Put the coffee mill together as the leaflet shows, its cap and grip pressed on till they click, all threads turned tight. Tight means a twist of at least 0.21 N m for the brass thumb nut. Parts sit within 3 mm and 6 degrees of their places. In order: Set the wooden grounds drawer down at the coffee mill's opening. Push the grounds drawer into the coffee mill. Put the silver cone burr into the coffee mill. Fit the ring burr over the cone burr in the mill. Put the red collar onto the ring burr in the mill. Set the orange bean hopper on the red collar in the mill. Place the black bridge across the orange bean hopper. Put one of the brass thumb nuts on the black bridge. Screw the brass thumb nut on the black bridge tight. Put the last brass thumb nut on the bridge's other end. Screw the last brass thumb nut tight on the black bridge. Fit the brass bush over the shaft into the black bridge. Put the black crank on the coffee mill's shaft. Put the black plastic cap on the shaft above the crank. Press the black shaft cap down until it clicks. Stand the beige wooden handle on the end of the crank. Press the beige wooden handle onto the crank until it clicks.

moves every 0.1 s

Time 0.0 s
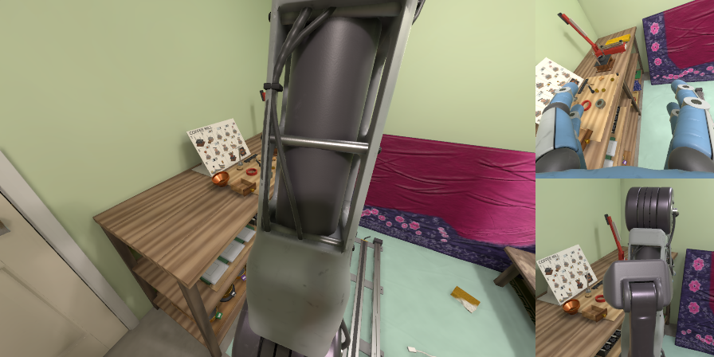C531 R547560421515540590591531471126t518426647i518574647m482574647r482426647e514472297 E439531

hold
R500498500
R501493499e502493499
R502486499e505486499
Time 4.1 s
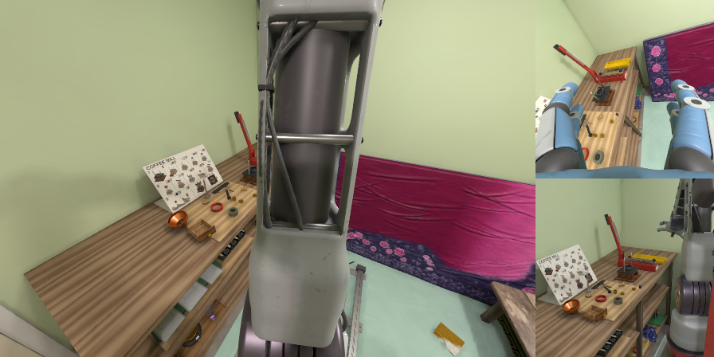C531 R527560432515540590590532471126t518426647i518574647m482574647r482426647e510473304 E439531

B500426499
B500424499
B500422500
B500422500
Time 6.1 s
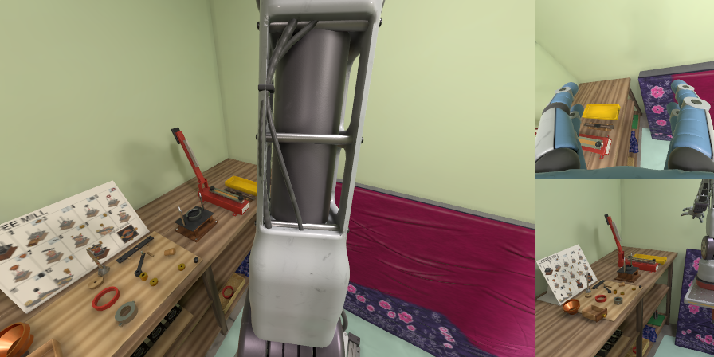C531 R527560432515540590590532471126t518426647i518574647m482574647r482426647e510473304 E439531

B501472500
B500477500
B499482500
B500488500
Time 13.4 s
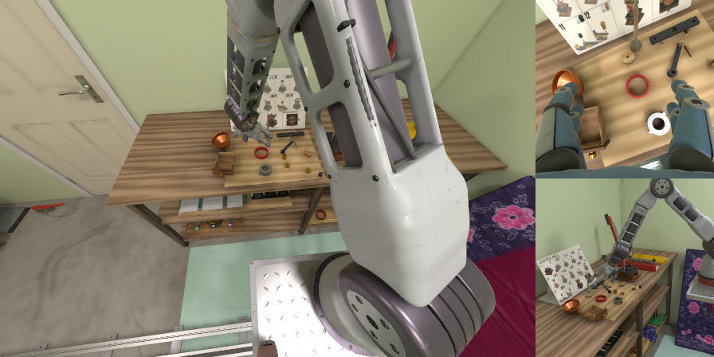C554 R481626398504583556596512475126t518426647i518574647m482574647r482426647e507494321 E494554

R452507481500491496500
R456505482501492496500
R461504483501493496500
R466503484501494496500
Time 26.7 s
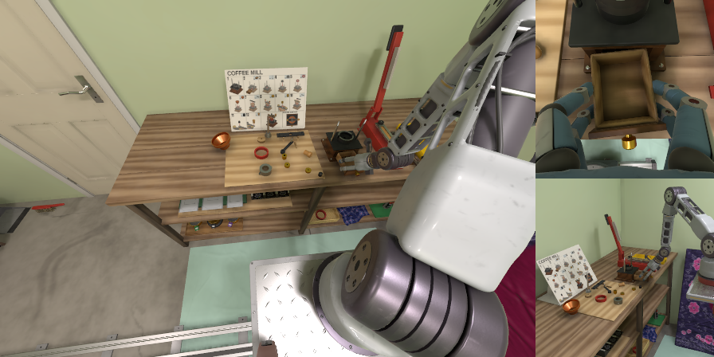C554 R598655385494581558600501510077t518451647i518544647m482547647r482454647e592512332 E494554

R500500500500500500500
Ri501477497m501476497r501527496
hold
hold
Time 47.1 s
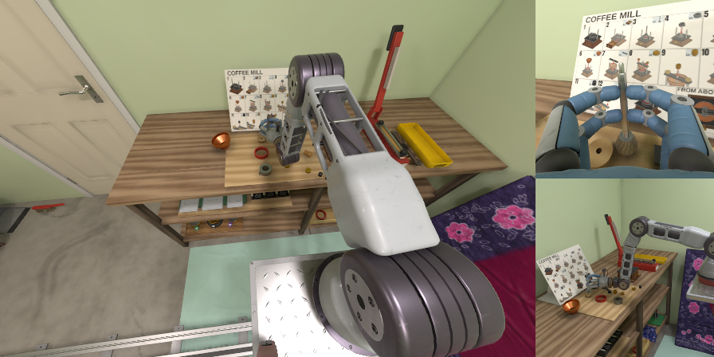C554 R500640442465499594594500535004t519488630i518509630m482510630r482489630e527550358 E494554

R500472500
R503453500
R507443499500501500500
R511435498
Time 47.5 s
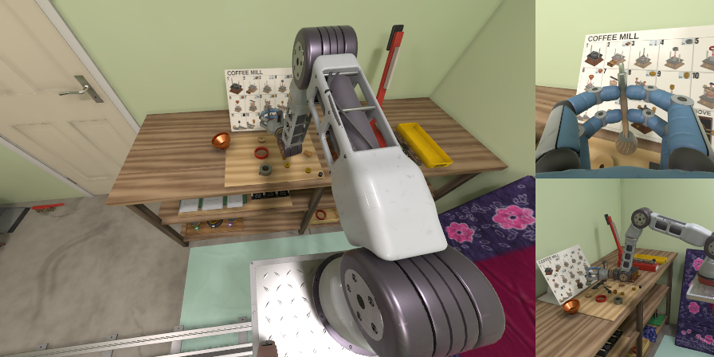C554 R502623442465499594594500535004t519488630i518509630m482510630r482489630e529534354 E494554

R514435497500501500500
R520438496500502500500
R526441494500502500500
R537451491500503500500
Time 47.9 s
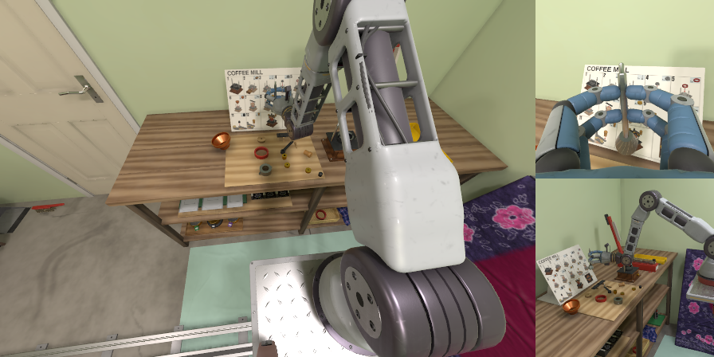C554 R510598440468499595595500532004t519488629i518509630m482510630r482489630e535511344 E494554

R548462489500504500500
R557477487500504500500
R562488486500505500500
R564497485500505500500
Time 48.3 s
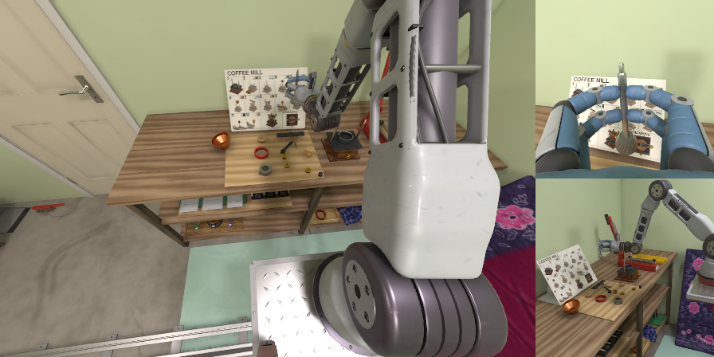C554 R532587435473500596596500527004t519488629i518509630m482510630r482489630e548500337 E494554

R564499485500505500500
R564499486500505500500
R563499486500505500500
R563501485500506500500
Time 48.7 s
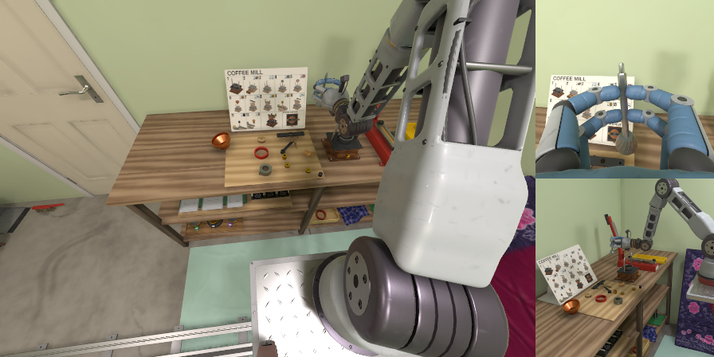C554 R559586429480500598598500520004t519488629i518509630m482510630r482489630e564499333 E494554

R563504485500506500500
R559516486500505500500
R553529488500504500500
R541545491499503500500
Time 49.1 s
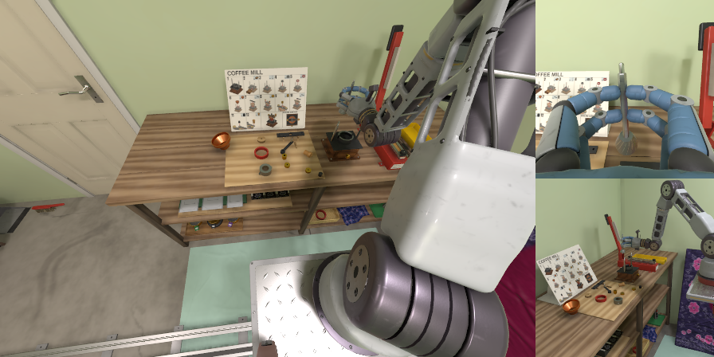C554 R583593423487500599599500513004t519488629i518509630m482510630r482489630e580504332 E494554

R530552493500503500500
R519552496
R513543497
R507533498500501500500
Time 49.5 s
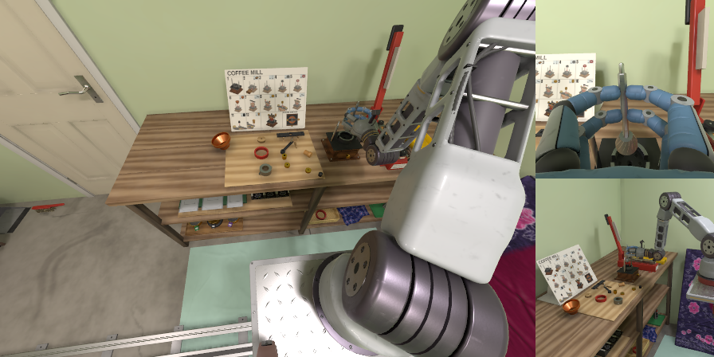C554 R593613420489500599599500511004t519488629i518509630m482510630r482489630e590521339 E494554

R503525499
R500514500
R500505500
hold
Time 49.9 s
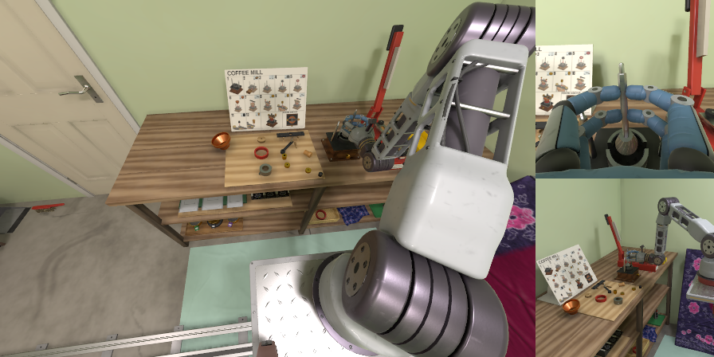C554 R594620420490500600600500510004t519488629i518509630m482510630r482489630e592527341 E494554

hold
R501499500499500500500
R502499501497500501500
R502501501497500502500
R501503500
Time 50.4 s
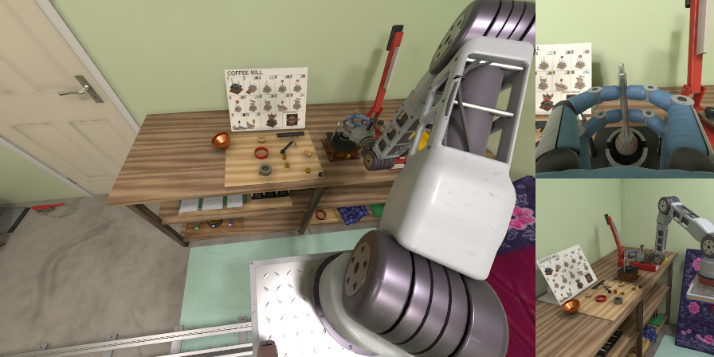C554 R594620420490502599600502510004t519488629i518509630m482510630r482489630e592526341 E494554

R501505500
R500505500m500488493
R500506500
R500506500
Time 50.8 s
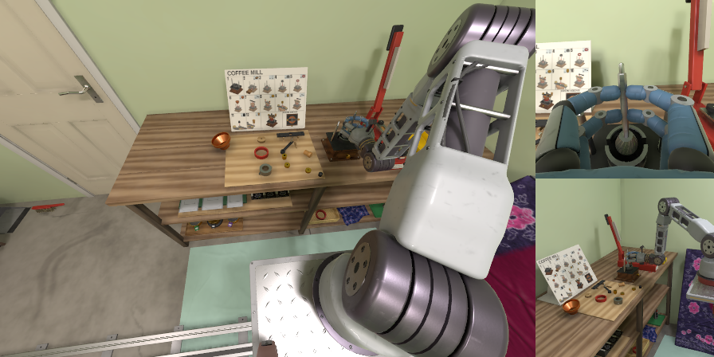C554 R595622420490503599600502510004t519488629i518509630m482510630r482489630e592528341 E494554

R500506500
R500506500
R500506500
R500505500
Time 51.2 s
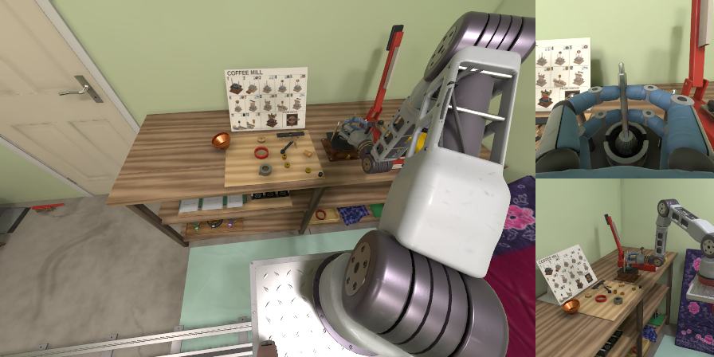C554 R595625421490502599600502510004t519488629i518509630m482509630r482489630e593531342 E494554

R500500500
hold
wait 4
Rt500505497i500490495m500489493r500511494
Rt500502499i500495498m500495497r500505498
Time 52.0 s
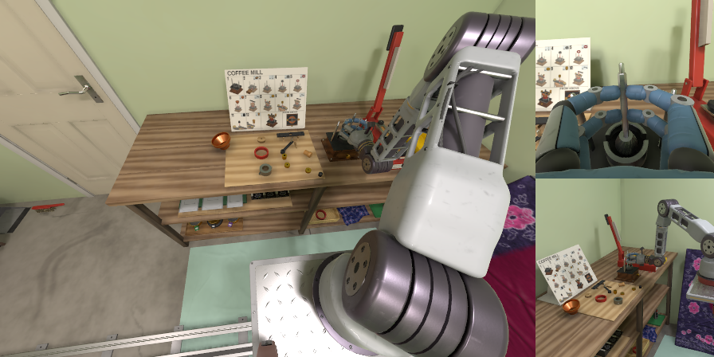C554 R595625421490503599600502510005t519488629i518509630m482510630r482489630e593530342 E494554

Rt500499500i500499500m500499500r500501500
Ri500501500m500501500r500499500
R500500500
Rt500500499i500501499m500501499r500500499
Rt500498499i500502499m500502499r500499499
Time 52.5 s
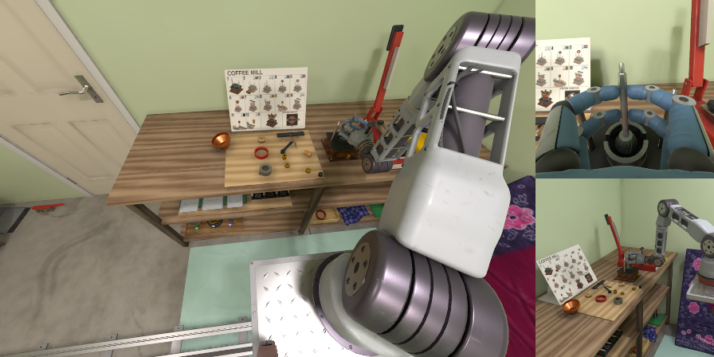C554 R595625420490503599600502510008t519487630i518511630m482511630r482487631e593530342 E494554

Rt500494500i500507500m500507500r500494500
Rt500491501i500512500m500510500r500489500
Rt500491501i500512500m500511500r500489500
Rt500495501r500494500
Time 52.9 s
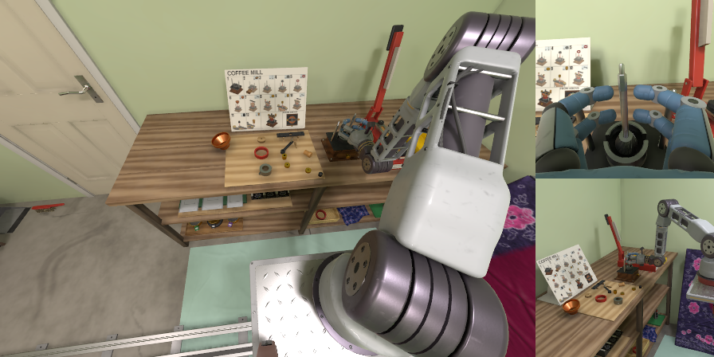C554 R595625421490503599600502510027t519478630i518521630m482520630r482478630e593530342 E494554

Ri500503500
hold
Ri500500501m500500501
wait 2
R501498488
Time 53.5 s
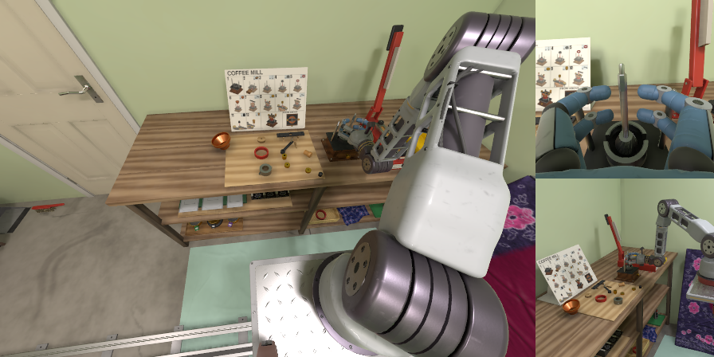C554 R595625421490503599600502510032t519476631i518524631m482524631r482476630e593530342 E494554

R502497476
R503497469
R503498472
R502498482
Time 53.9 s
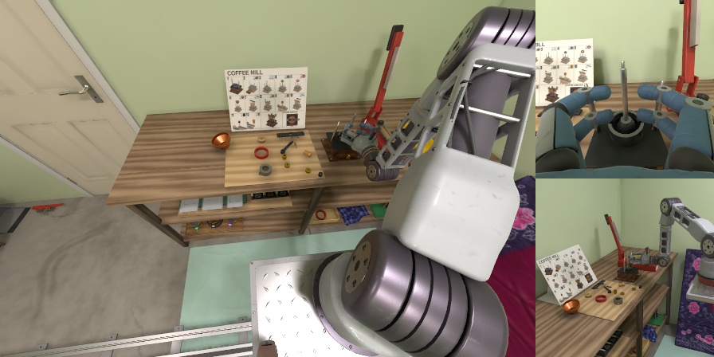C554 R596624410491503600600502509032t519476631i518524631m482524631r482476630e597528339 E494554

hold
R500500500
hold
hold
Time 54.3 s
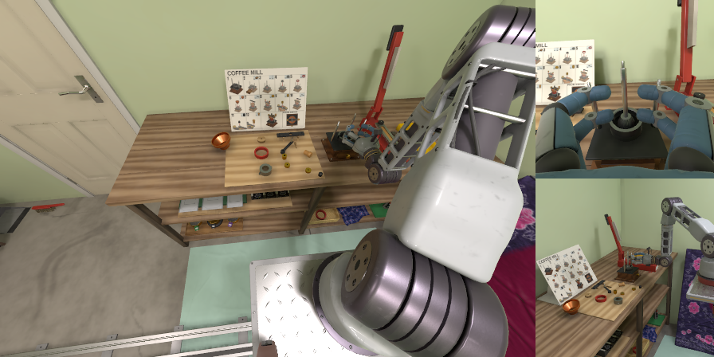C554 R596623408490503599600502510032t519476631i518524631m482524631r482476630e598528338 E494554

hold
Rt500498502i500502502m500502502r500498502
Rt500489510i500512510m500512510r500487511
Rt500473515i500530516m500530516r500469516
Rt500458513i500538513m500538513r500462513
Rt500467506i500532506m500532506r500468506
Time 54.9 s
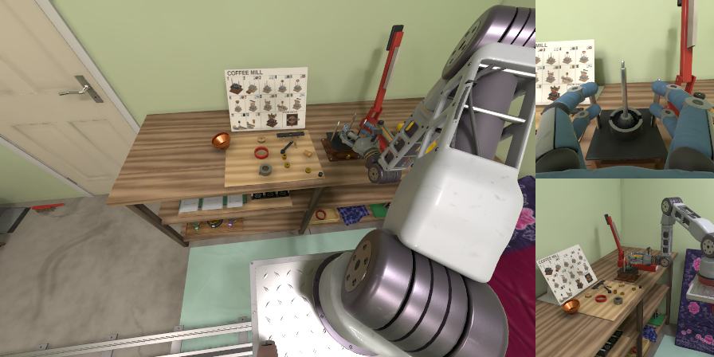C554 R596623408490503599600502510089t519447647i518553647m482553647r482447647e598528338 E494554

Rt500479500i500521500m500521500r500479500
hold
Rt500496499r500496499
hold
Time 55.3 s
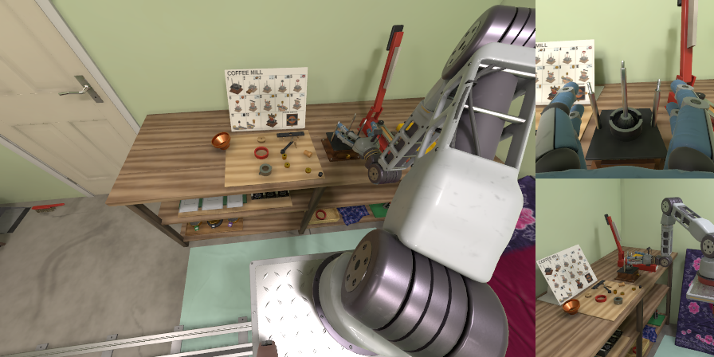C554 R596623408490503599600502510126t519427647i518573647m482573647r482427647e598528338 E494554

R493501498499501500500t500506500i500497500m500497500r500503500
R482504495498504501500t500510500i500493500m500493500r500507500
R466507491497508501500t500511500i500491500m500491500r500509500
R452510487496511501500t500509499i500490499m500490499r500510499
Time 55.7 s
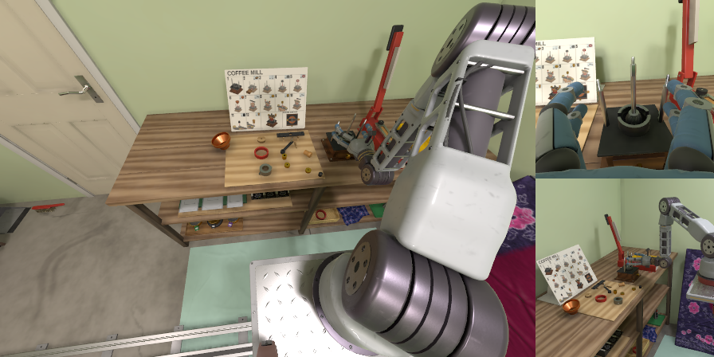C554 R591624407494504600600503506118t519434647i518568647m482568647r482432647e591527342 E494554

R443512484495513501500t500506499i500490499m500490499r500510499
R440513483495514501500t500505500i500490500m500490500r500510500
R439513482495515500500t500505500i500490500m500490500r500510500
R438513482495515500500t500506500i500489500m500489500r500511500
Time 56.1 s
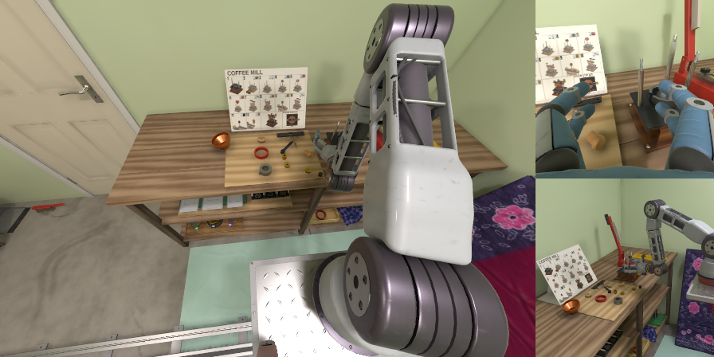C554 R565630399515512598599504485094t519444647i518554647m482554647r482446647e559529353 E494554

R438513483495515501500t500507500i500489500m500489500r500511500
R438513484495515501500t500507500i500495500m500495500r500505500
R438513483495515501500t500508500i500495500m500495500r500505500
R438513483495515501500t500504500i500499500m500499500r500501500
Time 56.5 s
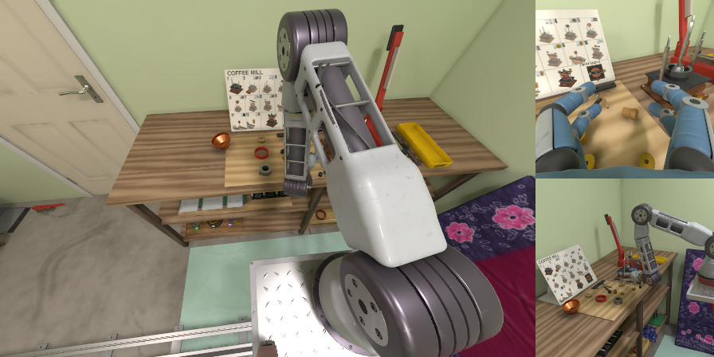C554 R541636392534519592594503465075t519453647i518545647m482545647r482456647e515531350 E494554

R438513484495515501500t500500501i500492500m500492500r500508500
R438513484495516502500t500498500i500499500m500499500r500501500
R439513484495515502500t500502500
R440513485495515501500t500504500i500502500m500502500r500498500
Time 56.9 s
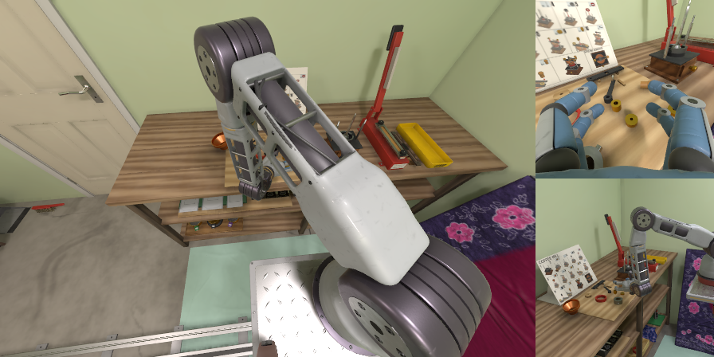C554 R516641385552526582584502446071t519454647i518541647m482541647r482459647e484531333 E494554

R448511487495513501500t500503500i500496500m500496500r500504500
R459509489496510501500t500507500i500487499m500487499r500513499
R474505493497506501500t500501500i500500499m500500499r500499500
R488503497i500505500m500505500
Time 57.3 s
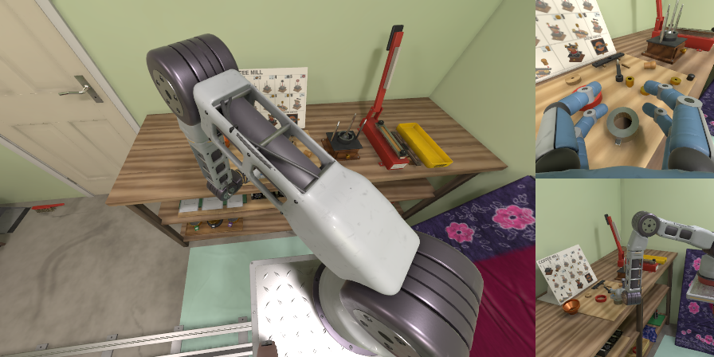C554 R498645380562531572575500434059t519460647i518535646m482535646r482465646e472533324 E494554

hold
hold
hold
hold
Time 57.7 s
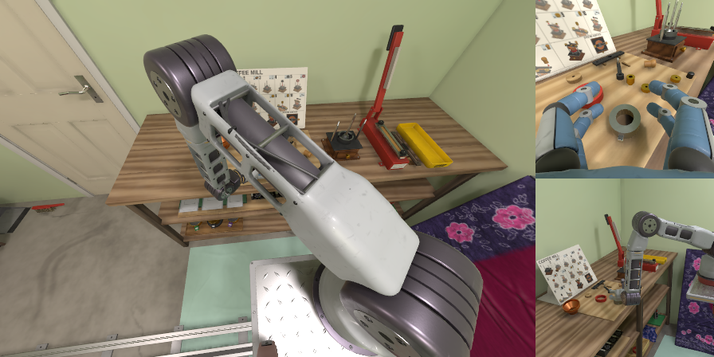C554 R497646380563532571575500434068t519458647i518542647m482542647r482458647e472533323 E494554

R500507501501501500500
R500515501
R500519501500501499500
R500517500
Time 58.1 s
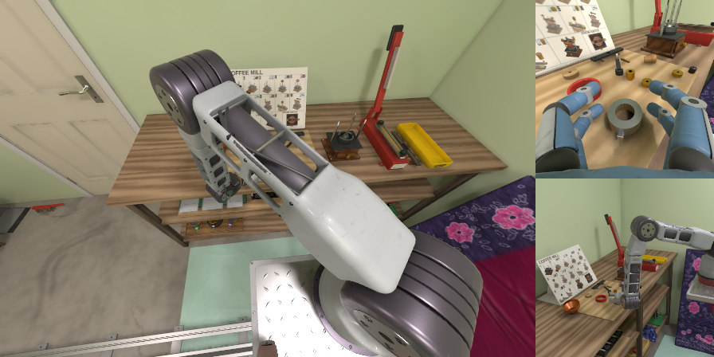C554 R497650380564531571574500433068t519458647i518542647m482542647r482458647e470538324 E494554

R500511500
R500504500
hold
Rt500501500i500498500m500498500r500502500
R500500500t500505500i500495500m500495500r500505500
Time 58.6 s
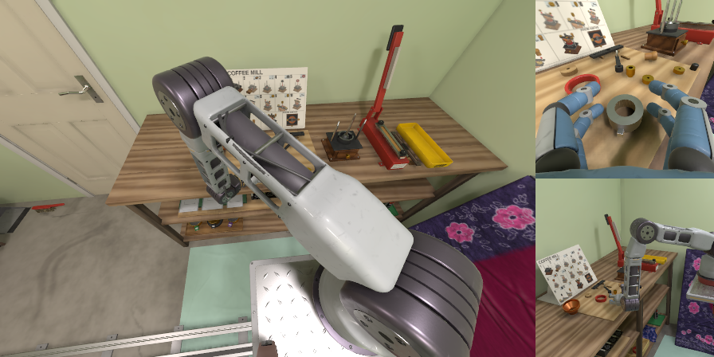C554 R497653380564531571574500433068t519458647i518542647m482542647r482458647e470541325 E494554

Rt500508500i500491500m500491500r500509500
Rt500510500i500489500m500489500r500511500
Rt500505499i500493499m500493499r500507499
Rt500518495i500474493m500474493r500526493
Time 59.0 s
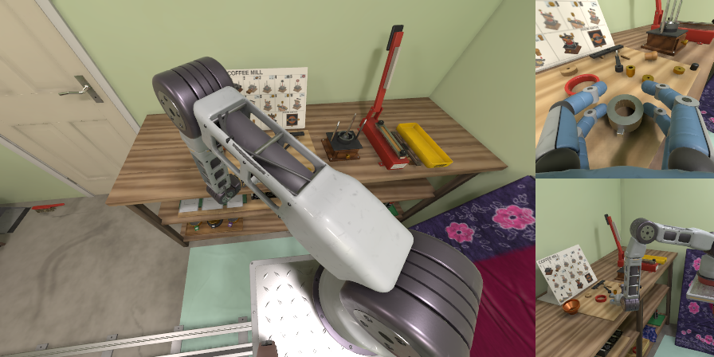C554 R497653380564531571574500433045t519469646i518530646m482534647r482466647e470541325 E494554

Rt500531487i500457480m500453479r500547479
Rt500535483i500453472m500445469r500556469
Rt500487505i500519507m500496500r500504500
Rm500495501r500505501
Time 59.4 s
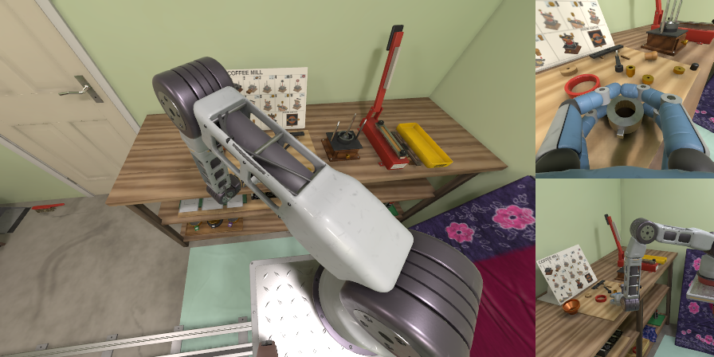C554 R497653380564531571574500433009t519483643i518509641m482533647r482467647e470541325 E494554

hold
Rm500492500r500508500
Rm500491499r500509499
Rm500490498r500510498
R500496500m500489498r500511498
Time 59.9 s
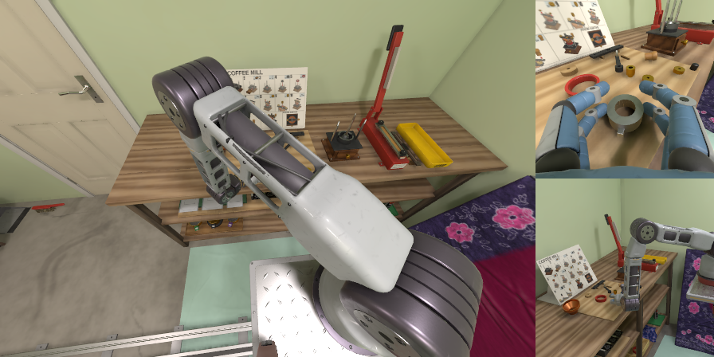C554 R497653380564531571574500433041t519472646i518528647m482534648r482467648e470541325 E494554

R501484500m500488498
R505469502501501500500m500487498r500512498
R515456506501503500500m500486497r500513497
R524450510500504500500m500485497r500514497
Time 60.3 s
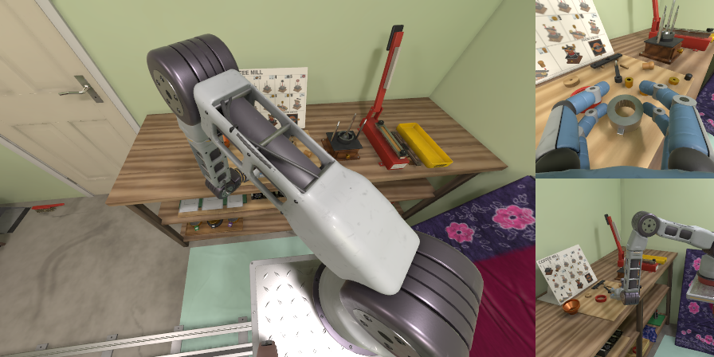C554 R500642381565530570573500432041t519472646i518528647m482533648r482467648e474531324 E494554

R530446512500505500500m500484497r500515497
R532446513500505500500r500516496
R533446513500505500500m500483496
R534447514500506500500m500482496r500517496
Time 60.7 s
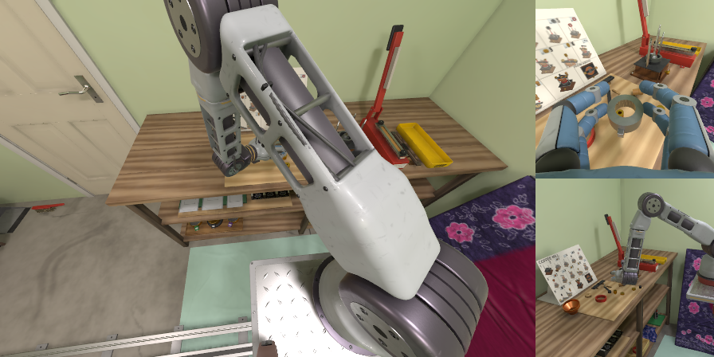C554 R513620386569531565569500427041t519472646i518528647m482533647r482467647e488511324 E494554

R537450515500507500500m500481495r500518495
R542456517500507500500m500480495r500519495
R548464519500507499500m500479495
R552474521501508499500r500520495
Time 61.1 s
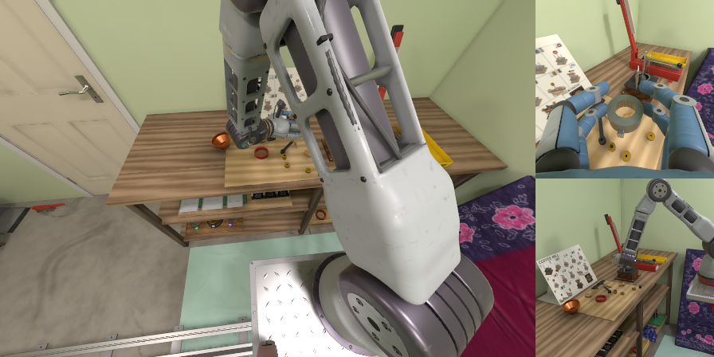C554 R531602393575531558561500421041t519472646i518528647m482533647r482467647e505497322 E494554

R556485523501509500500m500478494r500521494
R558493524500509500500m500477494r500522494
R559497524500509500500
R559499523500509500500m500476493r500523494
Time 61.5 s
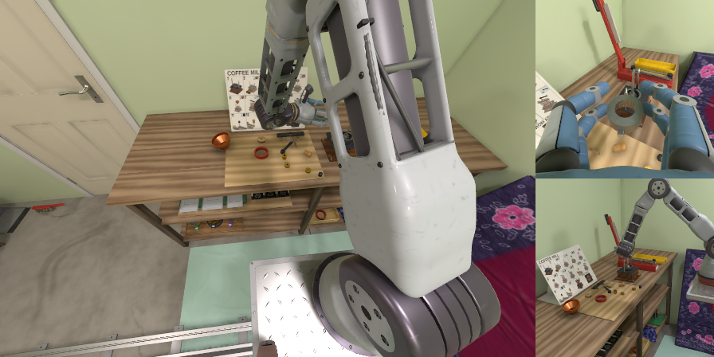C554 R555598402582531548550500414041t519472646i518528647m482533647r482467647e519496328 E494554

R559500523500509500500m500475493r500524494
R558500524500509500500r500525493
R556500523501509500500m500474492
R552501521501508500500m500473492r500526493
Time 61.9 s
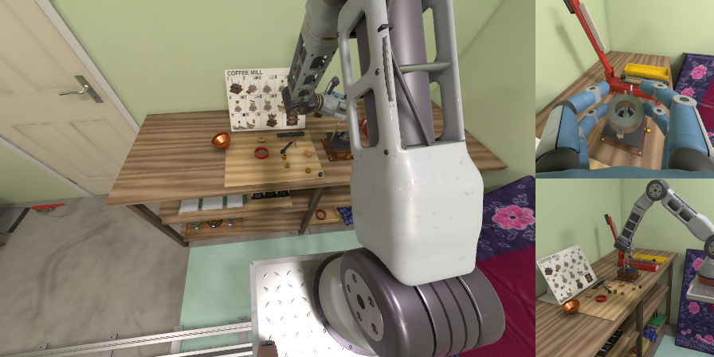C554 R580598411588531536538500408041t519472646i518528647m482533647r482467647e533500336 E494554

R544502518500507500500r500527493
R533508513500505500500m500472491r500527492
R520520509500503500500m500471491r500528492
R510530504r500529491
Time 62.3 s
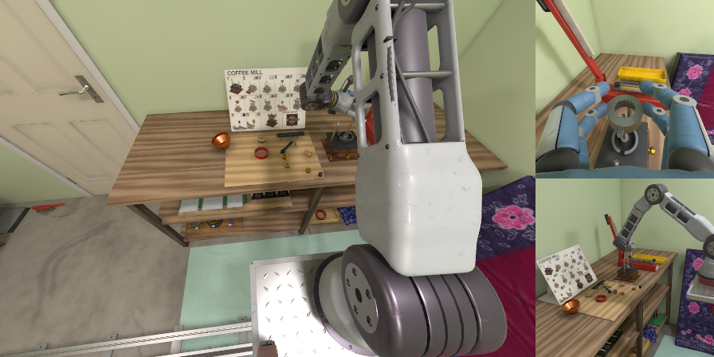C554 R594600417590532529531500405041t519472646i518528647m482532647r482467647e541507342 E494554

R503535502m500470490r500530491
R501535500
R500536500m500469490r500531490
R500536500m500468490r500532490
